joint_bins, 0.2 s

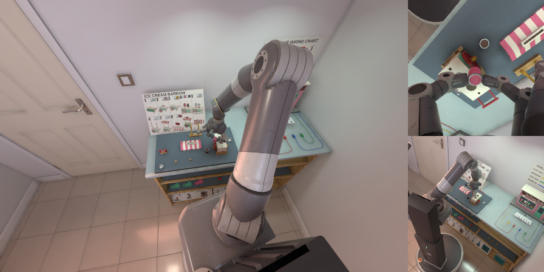R joints 42 33 27 117 -33 38 -41, 518 -143 131, 4 3 -100, 84 54 4, 22, tips 0 -25 158, 30 113 167, 0 20 160, -30 111 167. Torso joints 869. Base. Head -21 52. Camera 10 129 881, 58 -23 -78, -36 -93 0

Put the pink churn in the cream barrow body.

139 130 129 128 124 128 134 12 128 128 128 128 128 128 128 128 128 128 128 128 129 128 128 128 128 128
